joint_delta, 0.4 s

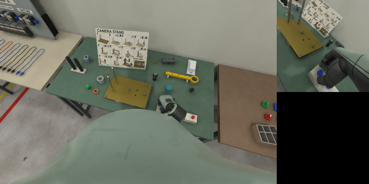R joints 44 -11 119 25 -80 -41, 417 -185 67, 0 0 -100, 100 -1 0, 31, tips 19 32 149, 31 82 150, 8 82 150, -13 48 80. Torso joints 780. Base. Camera 96 -4 882, 49 -3 -87, -6 -100 0

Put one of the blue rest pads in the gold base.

R501496486502518491486t500506500i500492500m500492500r500500500
